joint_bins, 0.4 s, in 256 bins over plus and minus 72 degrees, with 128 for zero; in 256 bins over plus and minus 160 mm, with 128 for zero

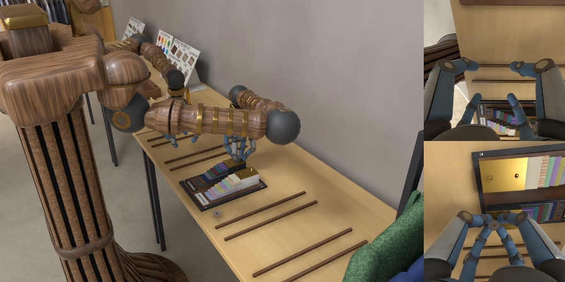R joints 39 85 -102 117 80 -82 -49, 571 -95 84, -1 0 -100, -62 79 1, 22, tips 0 -21 178, 21 1 178, -1 21 179, -22 -1 178. L joints 49 89 -104 144 77 -83 -42, 409 143 116, 0 0 -100, 73 68 0, 100, tips 0 60 179, 60 0 179, 0 -60 179, -60 0 179. Torso joints 344. Base. Camera -183 -1224 928, 42 76 -49, 86 -50 -4

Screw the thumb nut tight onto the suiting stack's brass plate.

129 123 131 128 126 123 197 10 128 128 128 128 128 128 128 128 128 128 128 128 128 128 128 128 128 128 128 131 128 128 128 128 128 128 128 128 128 128 128 128 127 128 128 128
